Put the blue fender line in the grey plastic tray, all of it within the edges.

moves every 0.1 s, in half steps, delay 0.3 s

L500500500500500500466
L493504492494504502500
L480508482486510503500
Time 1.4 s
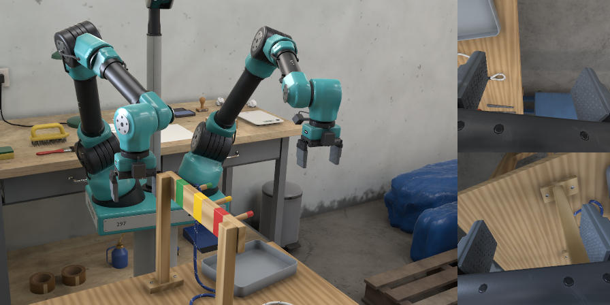C519 R446644584500600500592500538094 L568630623500600500593500538094

L468512474479514506500
L459514469473518509500
L456516466470520510500
L456514466470520510500
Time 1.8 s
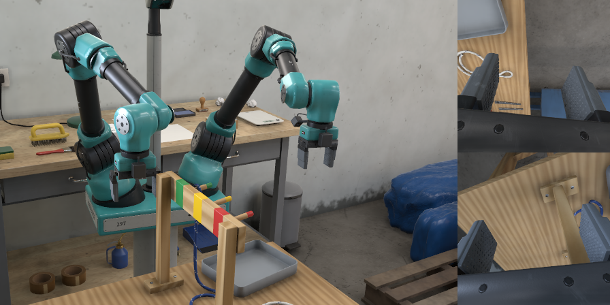C519 R446644584500600500593500538094 L565631620498600494594504533066

L456514466470520510500
L456514466470520510500
L456516466470520510500
L456516466470520510500
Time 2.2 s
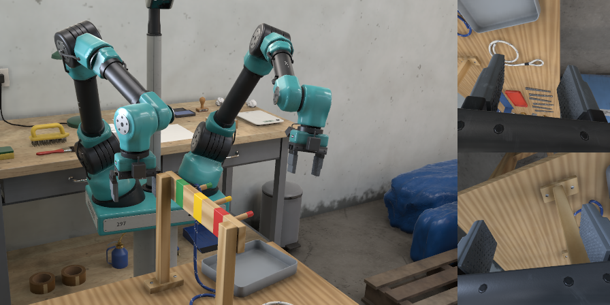C519 R446644584500600500593500538094 L555635613488596473597517517060

L456516466471520509500
L454514467471520509500
L454514467470520510500
L457514468470520510500
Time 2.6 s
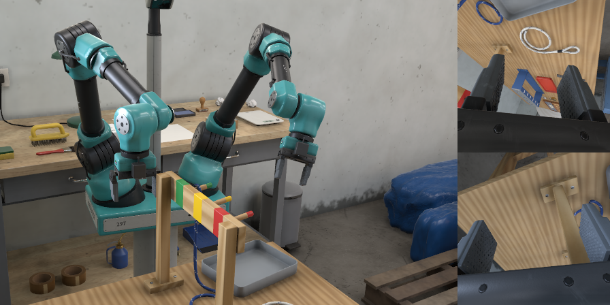C519 R446644584500600500593500538094 L546638605476586455597525498060

L457516468470520510500
L455514469470520510500
L457512470471520509500
L457512468471520509500
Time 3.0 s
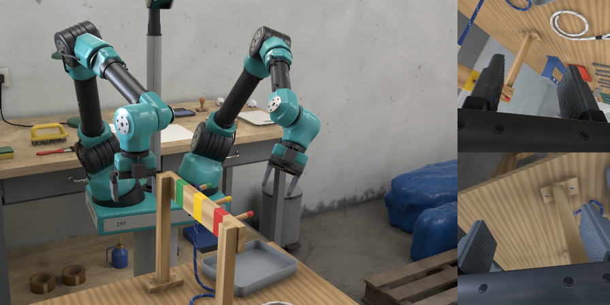C519 R446644584500600500593500538094 L536641598463573442593529477060

L455514469470520512500
L456514471470520512500
L456512471470520510500
L454510471470522510500
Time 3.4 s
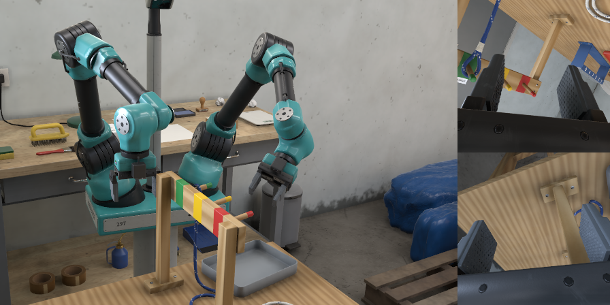C519 R446644584500600500593500538094 L526644591450556435586528458060

L453510470470522510500
L454508471470520510500
L454506471470520510500
L454506471470520510500
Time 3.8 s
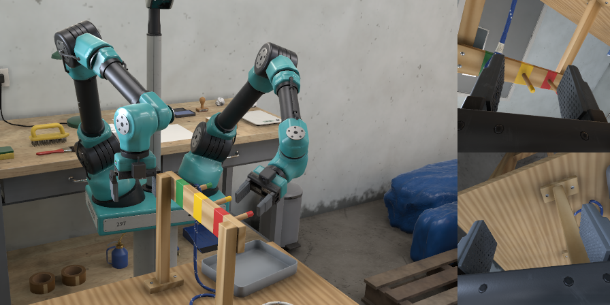C519 R446644584500600500593500538094 L516646585436537433577522440060

L454504471470520512500
L453502474470522512500
L456502477473520509500
L462500481477516507500
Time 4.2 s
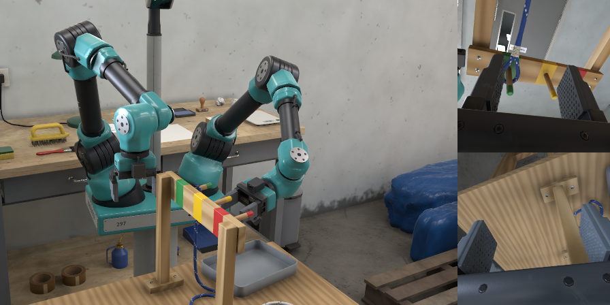C519 R446644584500600500593500538094 L506648578425518437566512425060

L475498486483510507500
L489500494493504503500
hold
hold
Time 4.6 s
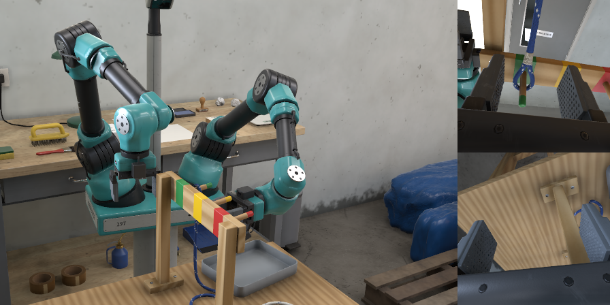C519 R446644584500600500593500538094 L498648574416502446554501416060

L497500499
L486498493
L472496483
L457494474
L451494470
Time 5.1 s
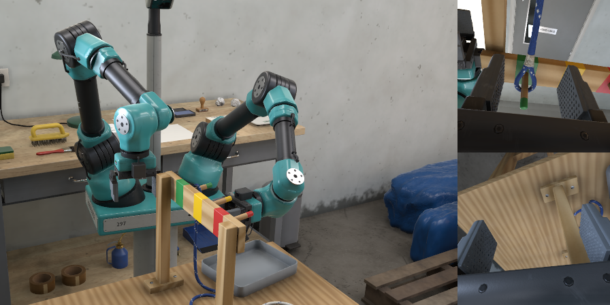C519 R446644584500600500593500538094 L497648573416500446554500416060

L454494471
L466494479
L480496489
L494500496
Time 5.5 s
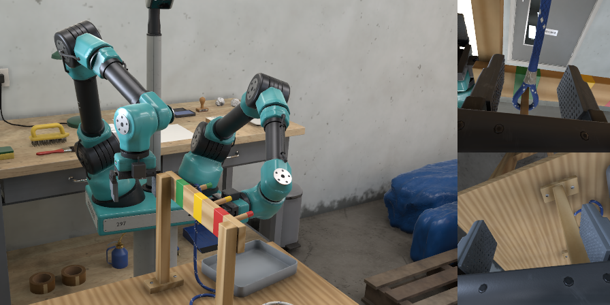C519 R446644584500600500593500538094 L487646567416500446554500416060

hold
hold
L500500500500500500460
L500500500500500500460
L500500500500500500460
